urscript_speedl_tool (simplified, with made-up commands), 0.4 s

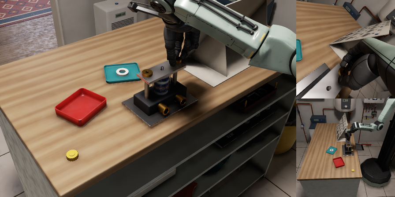R 94 478 807, 0 100 0, 53 0 85, 24, tips 18 34 149, 31 77 150, 8 76 150, -13 49 79. Camera 628, 1 62 79, 100 -2 0

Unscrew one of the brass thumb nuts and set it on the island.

speedl(in_tool([0.000, 0.000, 0.000, -0.01, 0.00, -1.31]), a=5)
rq_move(244)
set_thumb([0.003, 0.045, -0.016])
set_index([-0.002, -0.025, -0.007])
set_middle([-0.002, -0.022, -0.010])
set_ring([0.000, 0.000, -0.010])
